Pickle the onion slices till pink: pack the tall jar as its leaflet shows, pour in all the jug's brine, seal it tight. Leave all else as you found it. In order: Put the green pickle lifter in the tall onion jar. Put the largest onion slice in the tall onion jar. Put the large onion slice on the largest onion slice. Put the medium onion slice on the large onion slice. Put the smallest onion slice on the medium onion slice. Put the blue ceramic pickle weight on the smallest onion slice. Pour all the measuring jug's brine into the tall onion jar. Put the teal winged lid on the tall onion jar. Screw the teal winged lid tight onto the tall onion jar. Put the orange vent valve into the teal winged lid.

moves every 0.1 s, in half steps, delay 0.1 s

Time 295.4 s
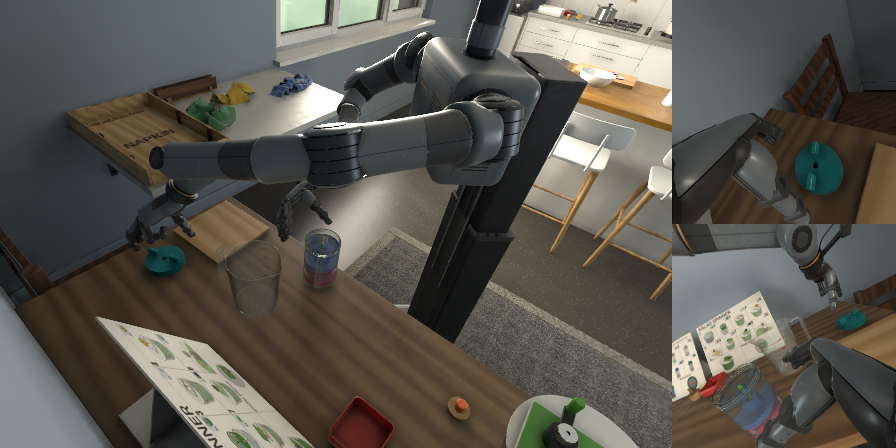C541 R500665432545542422413500450096t517487622i529605624m506607625r482607621e534621560 L417667412502600500593499536096t517512622i529394624m506393625r487460566e510584381

L483548510501506502500
L493532503
hold
hold
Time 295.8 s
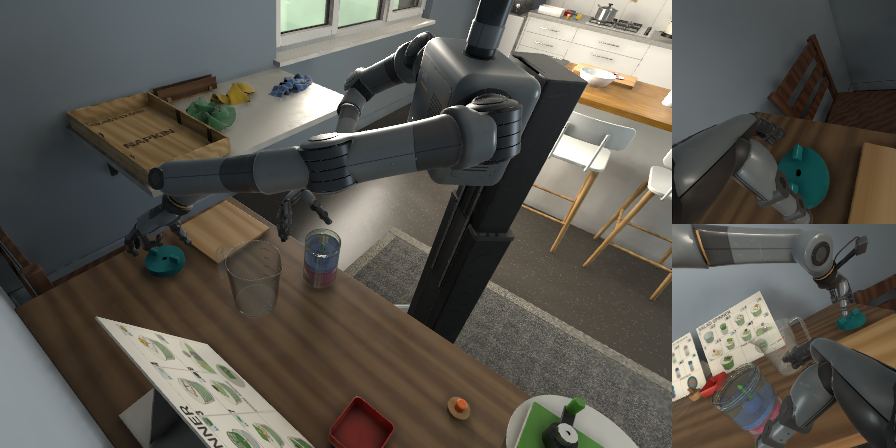C541 R501665432545542422413500450096t517487622i529605624m506607625r482607621e534621560 L413677415501600500595498531096t517512622i529394624m506393625r487460566e510593389

hold
hold
hold
hold
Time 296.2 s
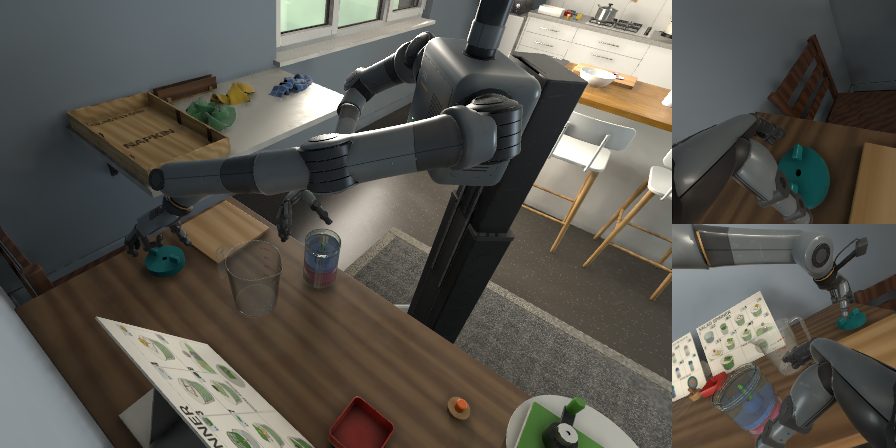C541 R501665432545542422413500450096t517487622i529605624m506607625r482607621e534621560 L413677415501600500595499531096t517512622i529394624m506393625r487460566e510593389

hold
hold
hold
hold
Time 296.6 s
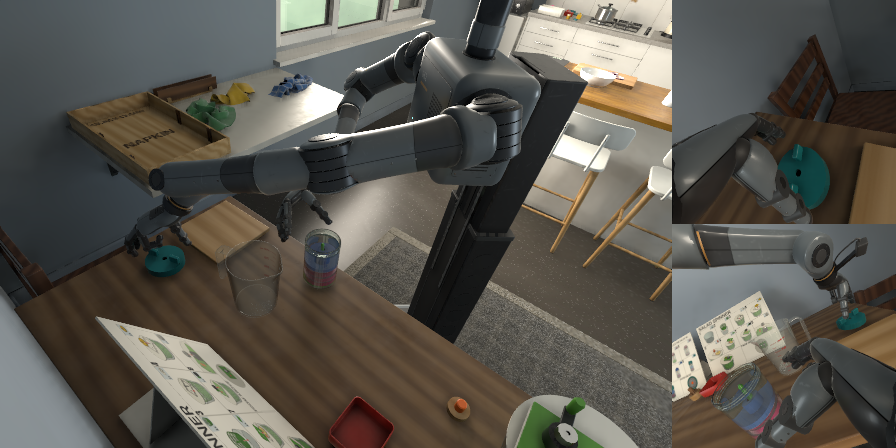C541 R501665432545542422413500450096t517487622i529605624m506607625r482607621e534621560 L413677415501600500595499531096t517512622i529394624m506393625r487460566e510593389

hold
hold
hold
hold
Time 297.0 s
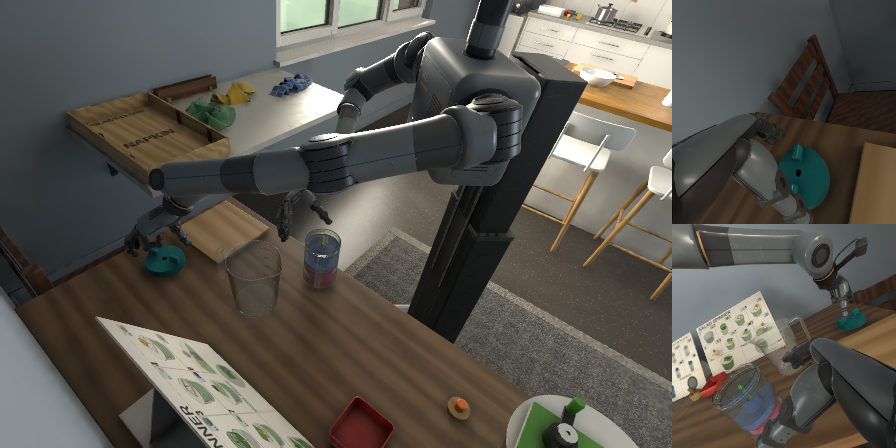C541 R501665432545542422413500450096t517487622i529605624m506607625r482607621e534621560 L413677415501600500595499531096t517512622i529394624m506393625r487460566e510593389

hold
hold
hold
hold
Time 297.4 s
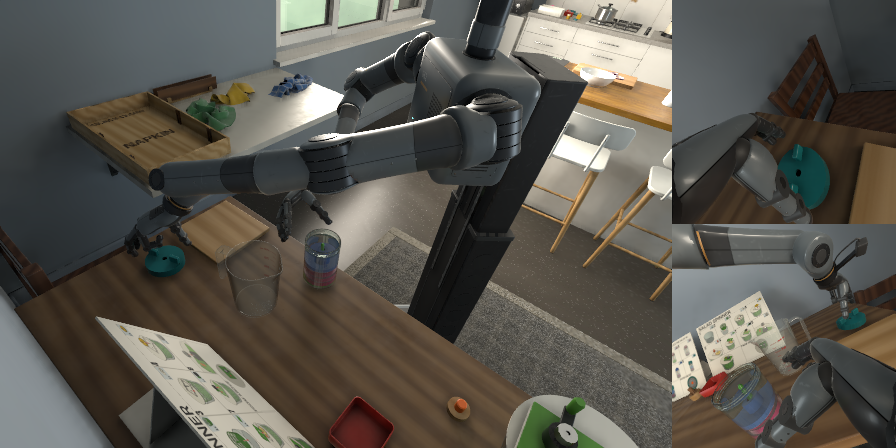C541 R501665432545542422413500450096t517487622i529605624m506607625r482607621e534621560 L413677415501600500595499531096t517512622i529394624m506393625r487460566e510593389

hold
hold
hold
hold
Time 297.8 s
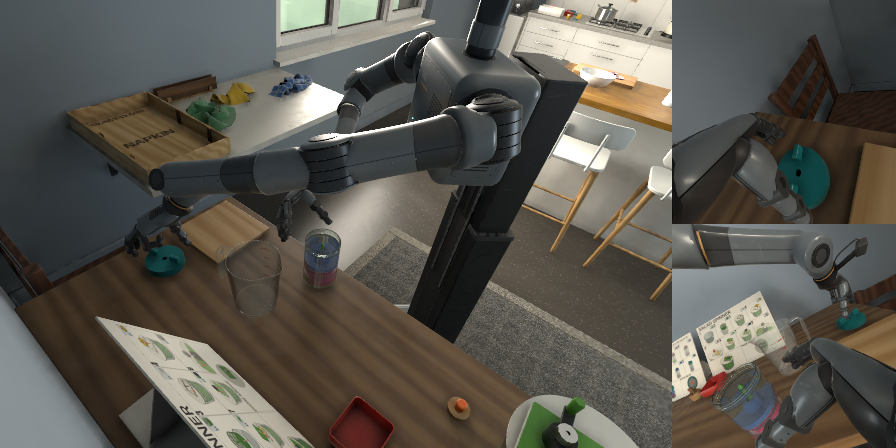C541 R501665432545542422413500450096t517487622i529605624m506607625r482607621e534621560 L413677415501600500595499531096t517512622i529394624m506393625r487460566e510593389

hold
hold
hold
hold
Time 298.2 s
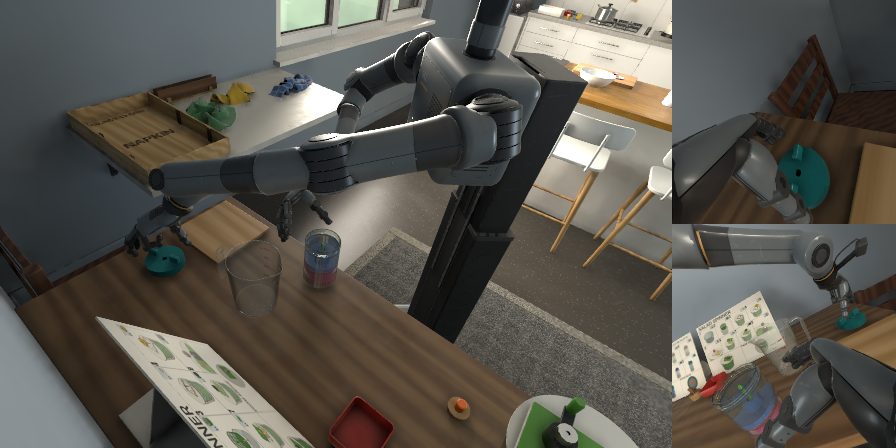C541 R501665432545542422413500450096t517487622i529605624m506607625r482607621e534621560 L413677415501600500595499531096t517512622i529394624m506393625r487460566e510593389

hold
hold
hold
hold
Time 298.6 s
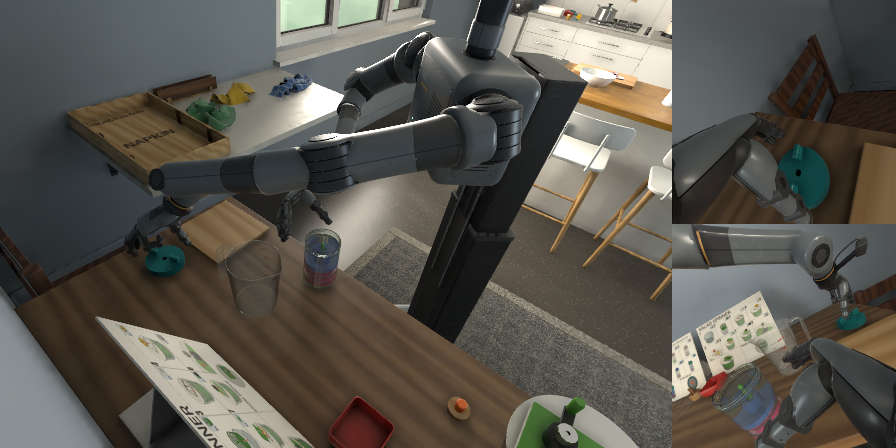C541 R501665432545542422413500450096t517487622i529605624m506607625r482607621e534621560 L413677415501600500595499531096t517512622i529394624m506393625r487460566e510593389

hold
hold
hold
hold
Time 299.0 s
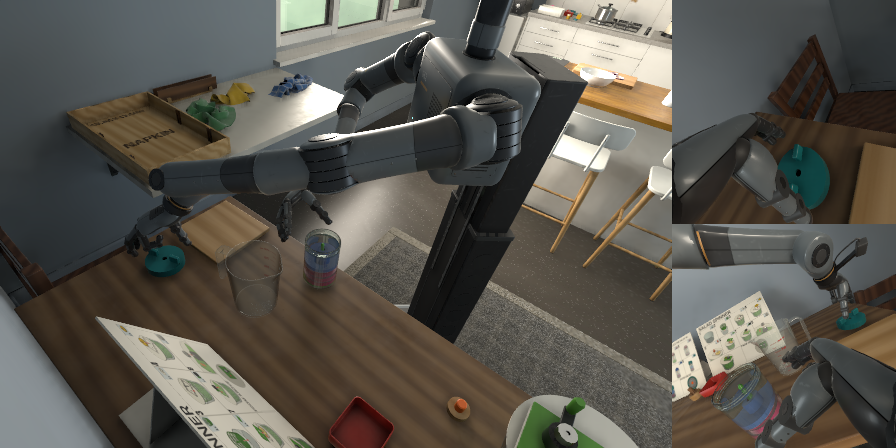C541 R501665432545542422413500450096t517487622i529605624m506607625r482607621e534621560 L413677415501600500595499531096t517512622i529394624m506393625r487460566e510593389

hold
hold
hold
hold
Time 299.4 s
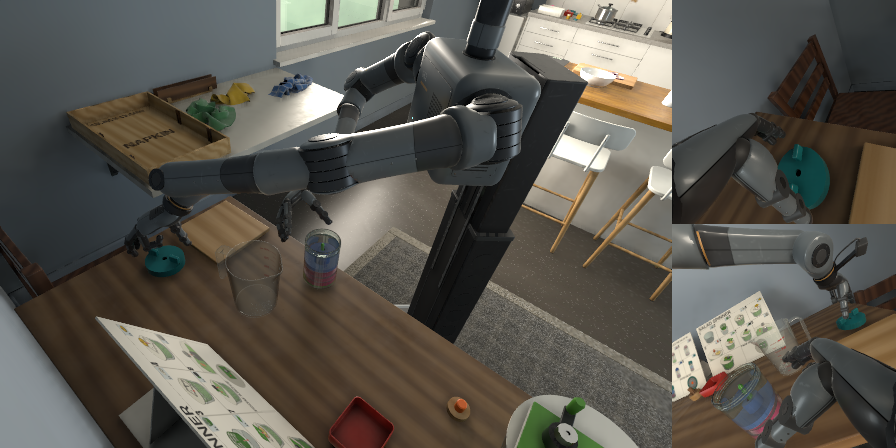C541 R501665432545542422413500450096t517487622i529605624m506607625r482607621e534621560 L413677415501600500595499531096t517512622i529394624m506393625r487460566e510593389

hold
hold
hold
hold
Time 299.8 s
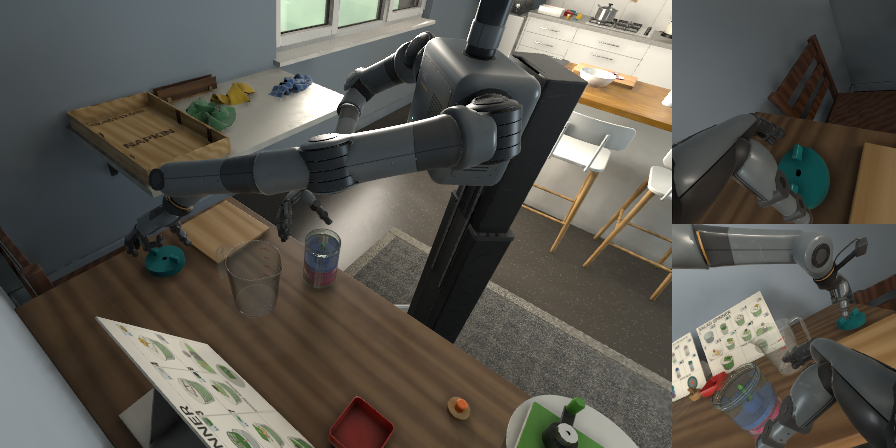C541 R501665432545542422413500450096t517487622i529605624m506607625r482607621e534621560 L413677415501600500595499531096t517512622i529394624m506393625r487460566e510593389

hold
hold
hold
hold
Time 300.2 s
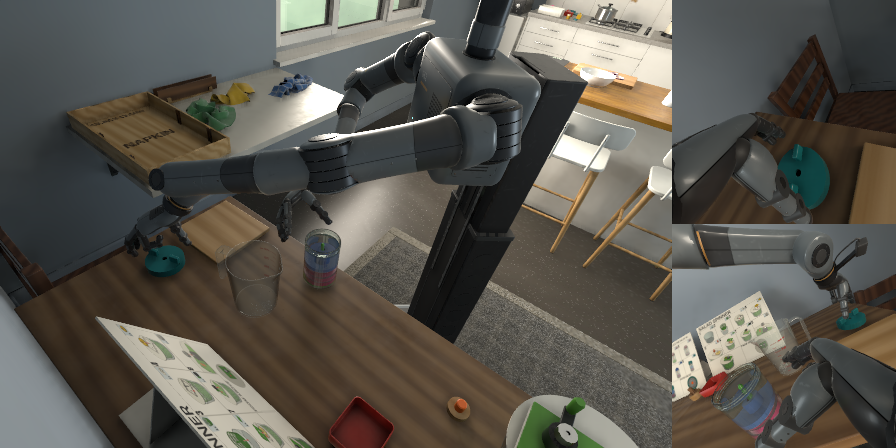C541 R501665432545542422413500450096t517487622i529605624m506607625r482607621e534621560 L413677415501600500595499531096t517512622i529394624m506393625r487460566e510593389

hold
hold
hold
hold
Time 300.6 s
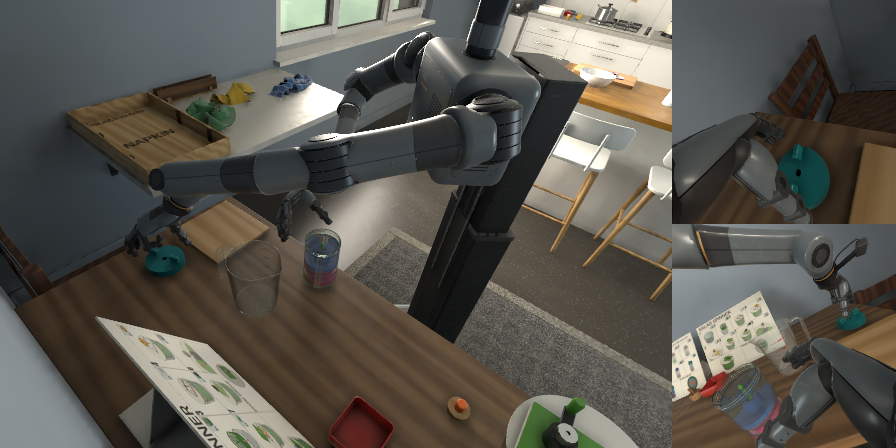C541 R501665432545542422413500450096t517487622i529605624m506607625r482607621e534621560 L413677415501600500595499531096t517512622i529394624m506393625r487460566e510593389

hold
hold
hold
hold
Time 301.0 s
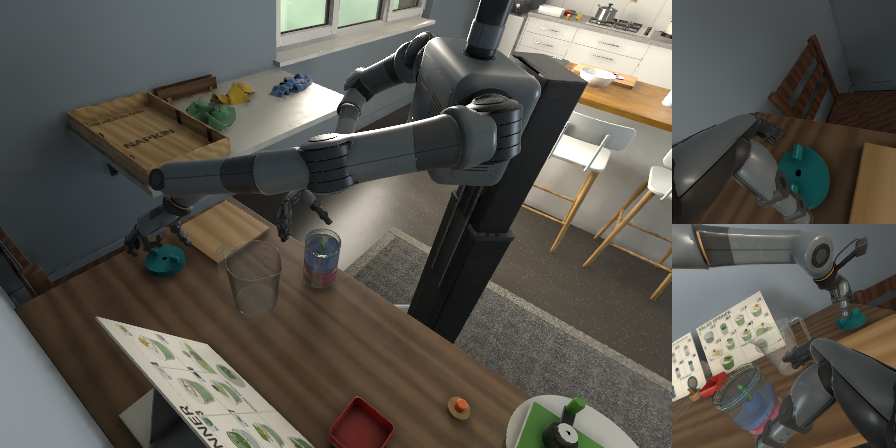C541 R501665432545542422413500450096t517487622i529605624m506607625r482607621e534621560 L413677415501600500595499531096t517512622i529394624m506393625r487460566e510593389

hold
hold
hold
hold
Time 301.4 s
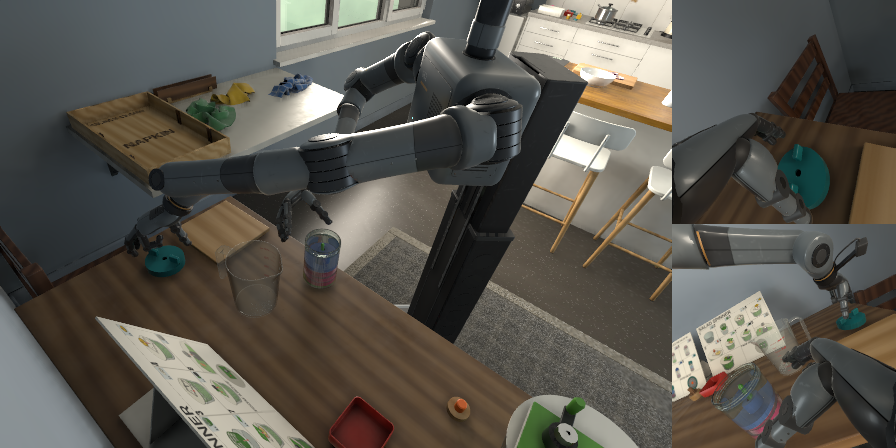C541 R501665432545542422413500450096t517487622i529605624m506607625r482607621e534621560 L413677415501600500595499531096t517512622i529394624m506393625r487460566e510593389

hold
hold
hold
hold
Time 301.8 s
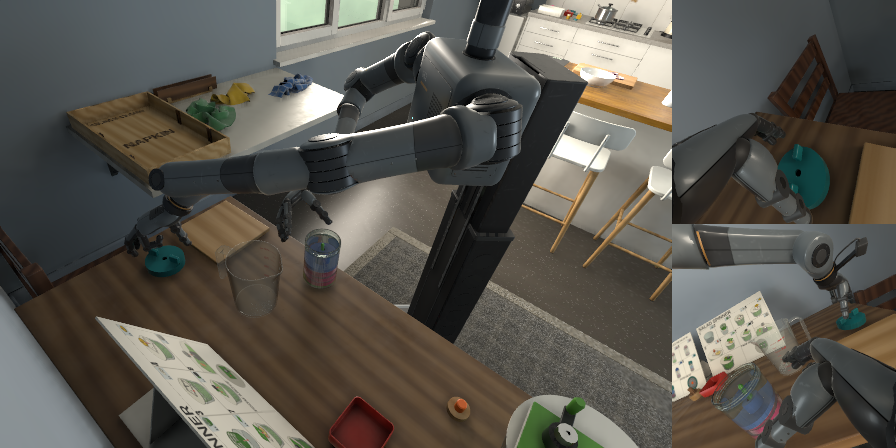C541 R501665432545542422413500450096t517487622i529605624m506607625r482607621e534621560 L413677415501600500595499531096t517512622i529394624m506393625r487460566e510593389

hold
hold
hold
hold
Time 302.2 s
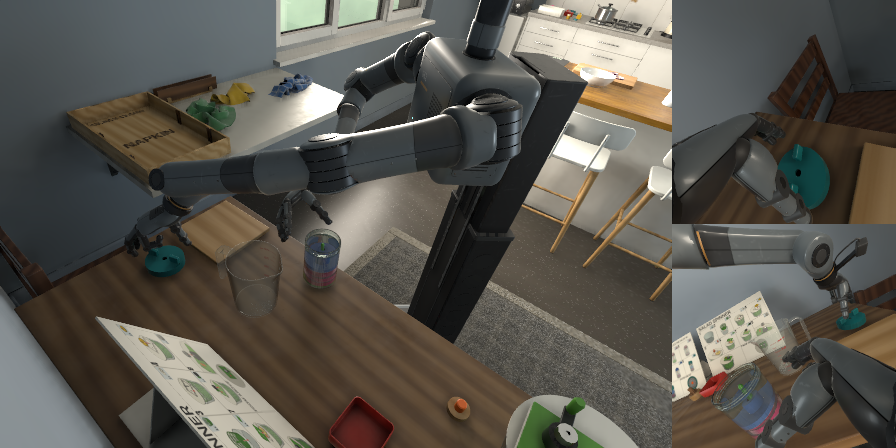C541 R501665432545542422413500450096t517487622i529605624m506607625r482607621e534621560 L413677415501600500595499531096t517512622i529394624m506393625r487460566e510593389

hold
hold
hold
hold
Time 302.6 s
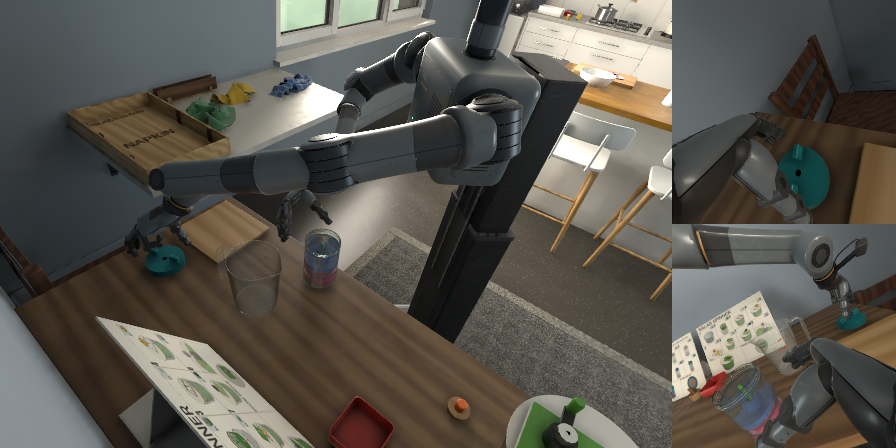C541 R501665432545542422413500450096t517487622i529605624m506607625r482607621e534621560 L413677415501600500595499531096t517512622i529394624m506393625r487460566e510593389

hold
hold
hold
hold
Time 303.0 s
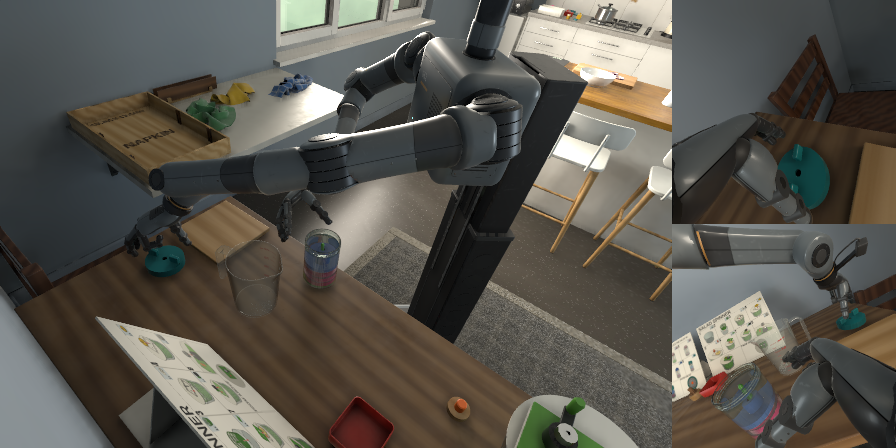C541 R501665432545542422413500450096t517487622i529605624m506607625r482607621e534621560 L413677415501600500595499531096t517512622i529394624m506393625r487460566e510593389

hold
hold
hold
hold
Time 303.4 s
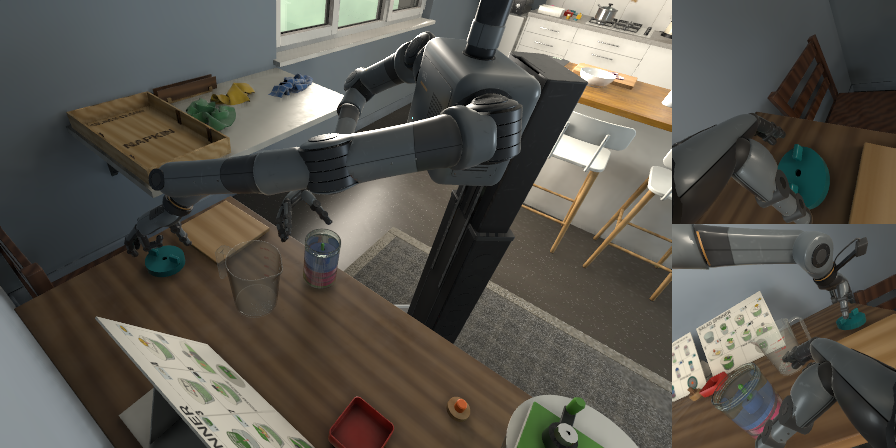C541 R501665432545542422413500450096t517487622i529605624m506607625r482607621e534621560 L413677415501600500595499531096t517512622i529394624m506393625r487460566e510593389

hold
hold
hold
hold
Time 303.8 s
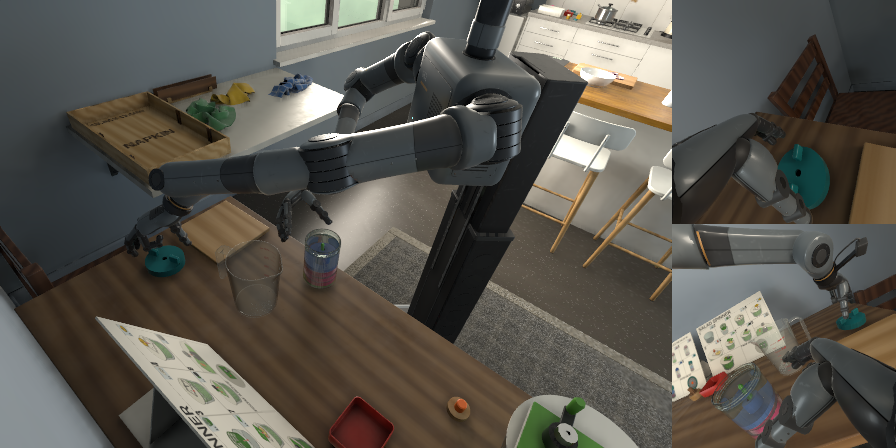C541 R501665432545542422413500450096t517487622i529605624m506607625r482607621e534621560 L413677415501600500595499531096t517512622i529394624m506393625r487460566e510593389

hold
hold
hold
hold
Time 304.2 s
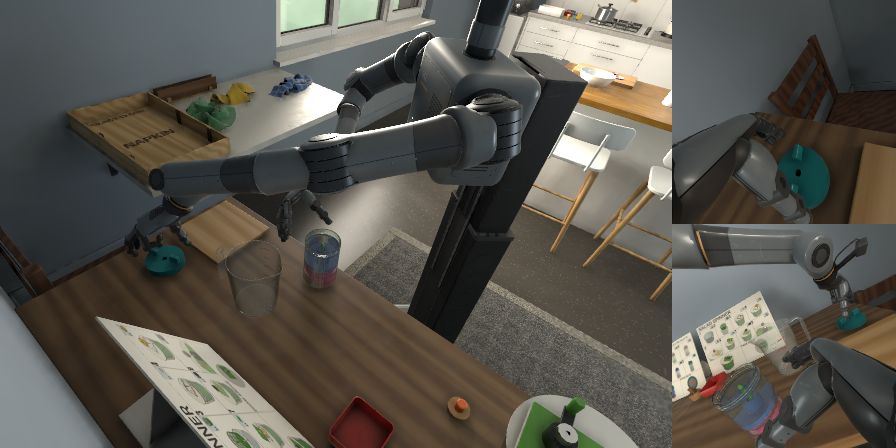C541 R501665432545542422413500450096t517487622i529605624m506607625r482607621e534621560 L413677415501600500595499531096t517512622i529394624m506393625r487460566e510593389

hold
hold
hold
hold
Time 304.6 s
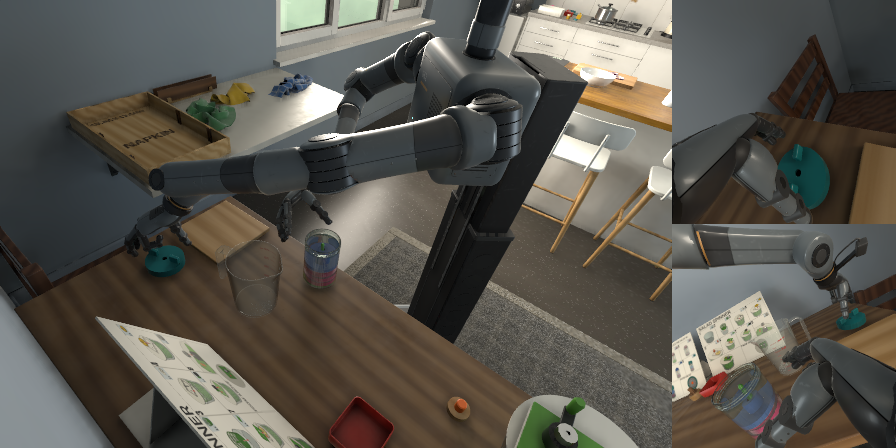C541 R501665432545542422413500450096t517487622i529605624m506607625r482607621e534621560 L413677415501600500595499531096t517512622i529394624m506393625r487460566e510593389

hold
hold
hold
hold
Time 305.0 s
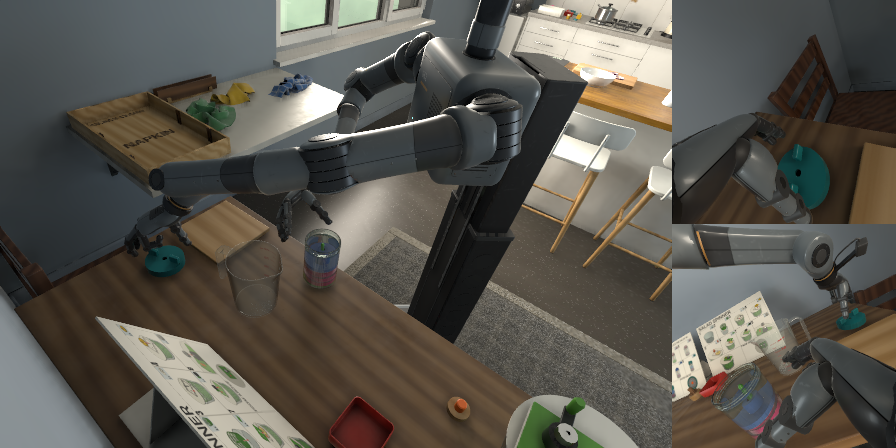C541 R501665432545542422413500450096t517487622i529605624m506607625r482607621e534621560 L413677415501600500595499531096t517512622i529394624m506393625r487460566e510593389

hold
hold
hold
hold
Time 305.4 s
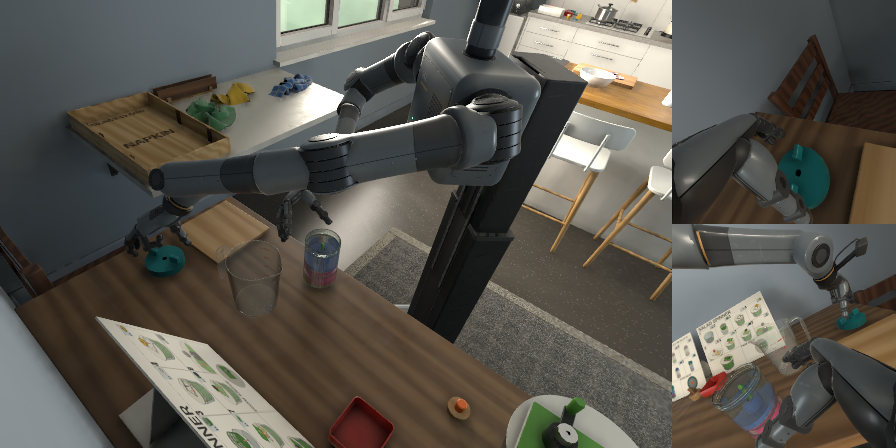C541 R501665432545542422413500450096t517487622i529605624m506607625r482607621e534621560 L413677415501600500595499531096t517512622i529394624m506393625r487460566e510593389

hold
hold
hold
hold
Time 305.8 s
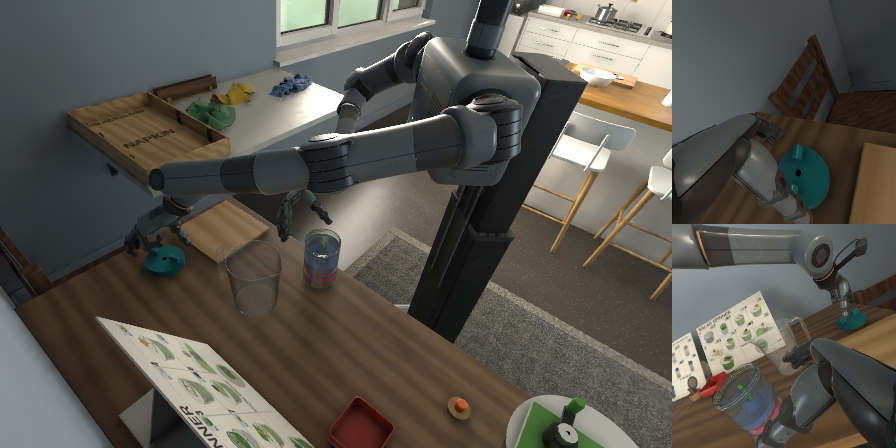C541 R501665432545542422413500450096t517487622i529605624m506607625r482607621e534621560 L413677415501600500595499531096t517512622i529394624m506393625r487460566e510593389

hold
hold
hold
hold
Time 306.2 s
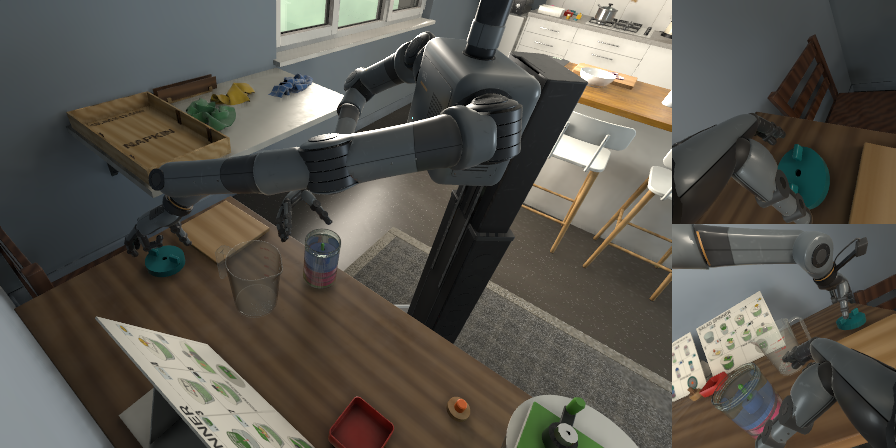C541 R501665432545542422413500450096t517487622i529605624m506607625r482607621e534621560 L413677415501600500595499531096t517512622i529394624m506393625r487460566e510593389

hold
hold
hold
hold
